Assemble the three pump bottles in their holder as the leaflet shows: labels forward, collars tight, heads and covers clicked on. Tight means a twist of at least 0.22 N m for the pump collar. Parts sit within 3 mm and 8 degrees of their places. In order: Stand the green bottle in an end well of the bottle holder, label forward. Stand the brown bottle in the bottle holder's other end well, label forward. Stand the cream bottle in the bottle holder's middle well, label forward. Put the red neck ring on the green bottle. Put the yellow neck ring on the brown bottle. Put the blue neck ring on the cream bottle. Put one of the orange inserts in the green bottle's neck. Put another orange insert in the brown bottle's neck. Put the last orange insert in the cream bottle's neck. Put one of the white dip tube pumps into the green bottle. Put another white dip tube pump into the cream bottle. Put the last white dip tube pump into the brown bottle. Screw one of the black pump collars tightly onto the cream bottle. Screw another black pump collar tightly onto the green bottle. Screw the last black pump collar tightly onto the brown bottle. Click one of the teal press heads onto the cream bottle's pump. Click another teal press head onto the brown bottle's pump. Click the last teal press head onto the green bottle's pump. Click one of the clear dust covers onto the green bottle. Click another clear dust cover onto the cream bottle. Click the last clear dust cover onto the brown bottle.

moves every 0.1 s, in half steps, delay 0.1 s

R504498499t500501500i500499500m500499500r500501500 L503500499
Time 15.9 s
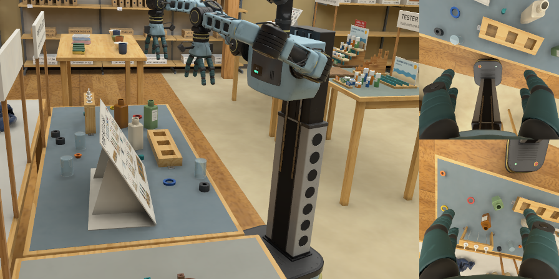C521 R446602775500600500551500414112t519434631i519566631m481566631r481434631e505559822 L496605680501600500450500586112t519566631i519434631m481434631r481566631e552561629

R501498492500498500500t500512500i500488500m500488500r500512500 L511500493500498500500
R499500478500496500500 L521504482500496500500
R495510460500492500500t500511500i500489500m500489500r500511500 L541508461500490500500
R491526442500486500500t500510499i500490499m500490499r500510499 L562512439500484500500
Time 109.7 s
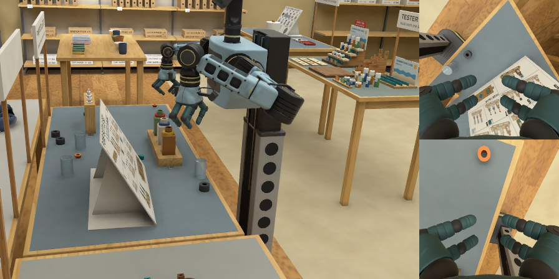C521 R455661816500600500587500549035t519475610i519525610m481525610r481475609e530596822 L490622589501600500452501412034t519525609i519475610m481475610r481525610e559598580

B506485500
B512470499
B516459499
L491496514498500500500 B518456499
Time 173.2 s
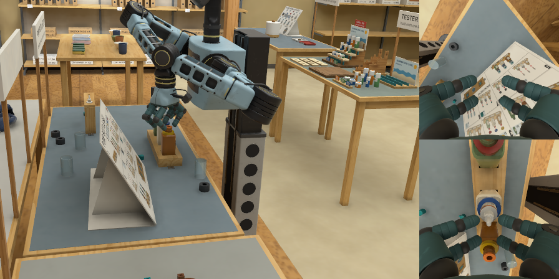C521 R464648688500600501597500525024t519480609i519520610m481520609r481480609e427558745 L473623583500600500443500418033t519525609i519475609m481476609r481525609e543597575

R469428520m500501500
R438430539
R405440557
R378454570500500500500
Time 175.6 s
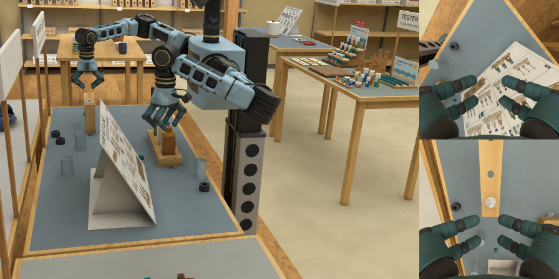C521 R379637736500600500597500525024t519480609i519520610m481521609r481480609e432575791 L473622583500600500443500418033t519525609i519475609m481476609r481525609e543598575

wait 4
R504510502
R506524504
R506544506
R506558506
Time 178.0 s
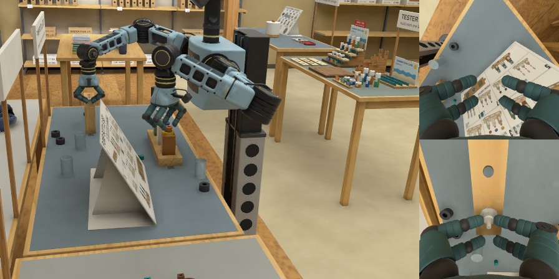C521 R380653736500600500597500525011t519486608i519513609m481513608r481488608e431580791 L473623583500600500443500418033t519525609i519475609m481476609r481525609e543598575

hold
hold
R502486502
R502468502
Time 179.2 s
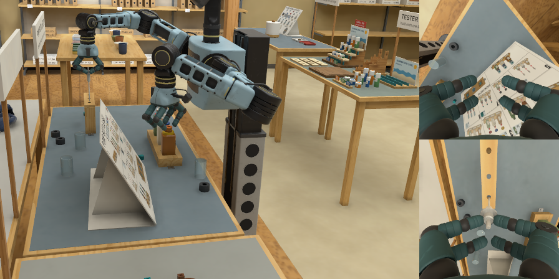C521 R381616735499600499597501525011t519486608i519513609m481510607r481490607e434568790 L473623583500600500443500418033t519525609i519475609m481476609r481525609e543598575

R587420432
R612438415
R627454402e505456470
R635468397e502454460
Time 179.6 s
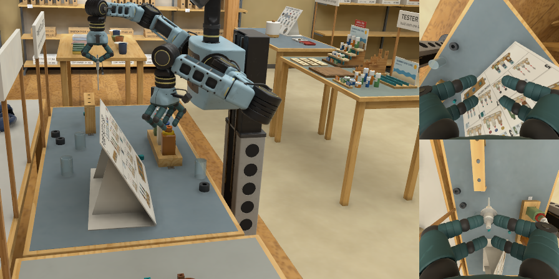C521 R398604722499600500597501525011t519486608i519513609m481510607r481490607e436562788 L473623583500600500443500418033t519525609i519475609m481476609r481525609e543598575

R637478395e499452450
R640484393e497454440
R640490393e498452428
R640494393
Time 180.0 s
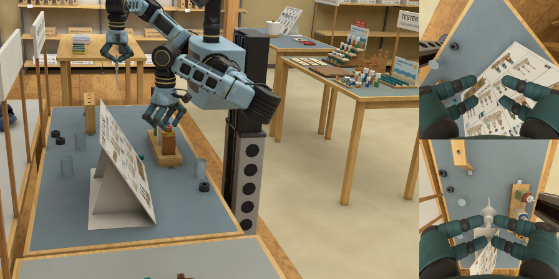C521 R421601703499600501597501525011t519486608i519513609m481510607r481490607e436553778 L473623583500600500443500418033t519525609i519475609m481476609r481525609e543597575

R640496393
R642498393
R639504395
R637508397
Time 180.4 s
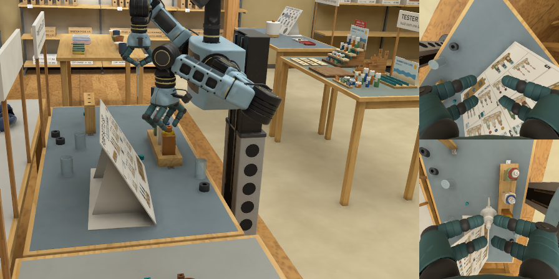C521 R444601684499600501597501525011t519486608i519513609m481510607r481490607e437545760 L473623583500600500443500418033t519525609i519475609m481476609r481525609e543597575

R629516404e534468386
R619524412
R600536427
R579544444
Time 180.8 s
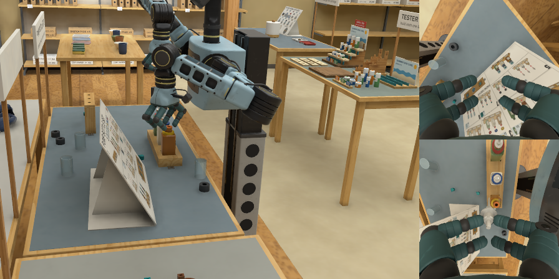C521 R465604668499600501597501525011t519486608i519513609m481510607r481490607e443540741 L473623583500600500443500418033t519525609i519475609m481476609r481525609e542597575

R550554466
R525556483
R508546494
R504532500
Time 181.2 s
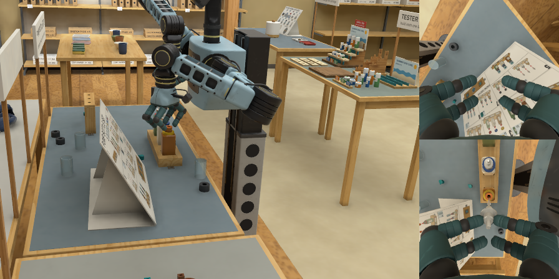C521 R471613663500600500597500526011t519486608i519513609m481510607r481490607e445541733 L473623583500600500443500418033t519525609i519475609m481476609r481525609e542597575

hold
R502508502
R502502502
hold
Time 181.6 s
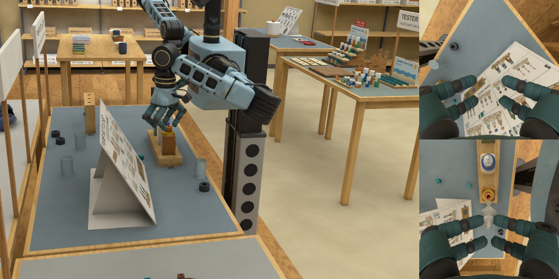C521 R471616663500600500597500526011t519486608i519513609m481510607r481490607e444542733 L473623583500600500443500418033t519525609i519475609m481476609r481525609e542597575

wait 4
R500508502
R500518502500502500500
R500524502
R502524502
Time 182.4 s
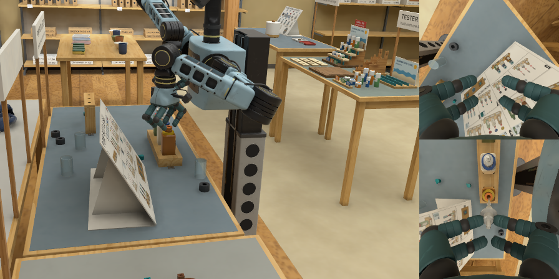C521 R471617663500600500597500525011t519486608i519513609m481510607r481490607e444542732 L473623583500600500443500418033t519525609i519475609m481476609r481525609e542597575

R502526502
R502534502
R502556502
R502580502
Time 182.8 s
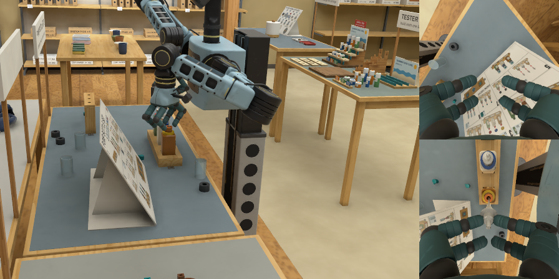C521 R471623663500600500597500525011t519486608i519513609m481510607r481490607e444543730 L473623583500600500443500418033t519525609i519475609m481476609r481525609e542597575

R502600504
R502606504
R502596504
R502580504
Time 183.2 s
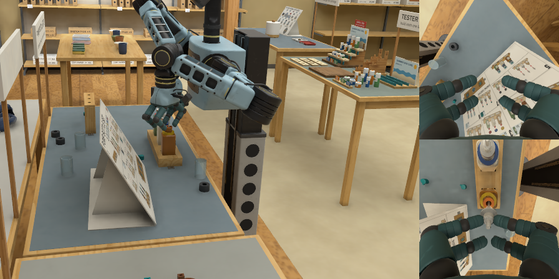C521 R471640663500600500597500525011t519486608i519513609m481510607r481490607e443548723 L473623583500600500443500418033t519525609i519475609m481476609r481525609e542597575

R502558504
R502538504
R502520502
hold
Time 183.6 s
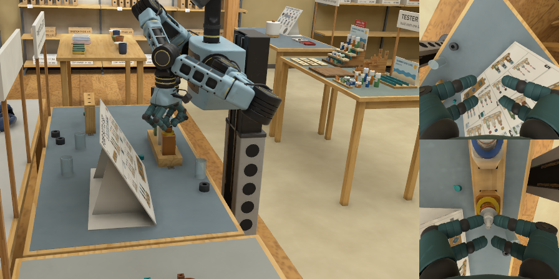C521 R471650663500600500597500525011t519486608i519513609m481510607r481490607e443551719 L473623583500600500443500418033t519525609i519475609m481476609r481525609e542597575

hold
hold
Ri500497499
Rt500501500i500499500
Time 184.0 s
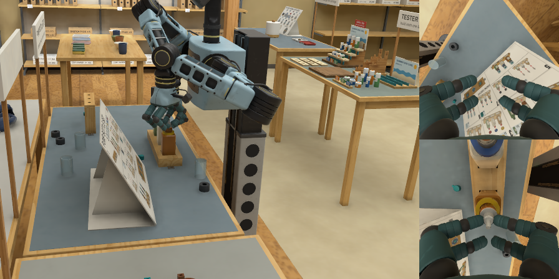C521 R471650663500600500597500525011t519486608i519513609m481510607r481490607e443551719 L473623583500600500443500418033t519525609i519475609m481476609r481525609e542597575

Rt500499500i500501500m500501500r500499500
Rt500496500i500503500m500503500r500497500
Rt500495499i500505499m500506500r500494500
Rt500494500i500507499m500508501r500492501
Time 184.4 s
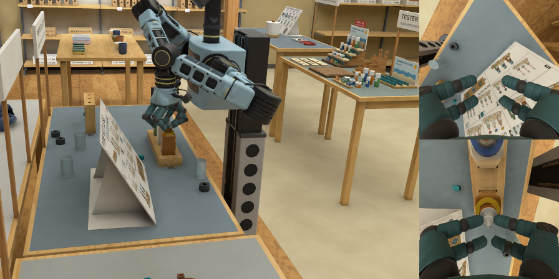C521 R471650663500600500597500525015t519484609i519515609m481512607r481488607e443551719 L473623583500600500443500418033t519525609i519475609m481476609r481525609e542597575

Rt500497501i500505500m500507502r500493502
Rt500499501
R500496502
R500484502
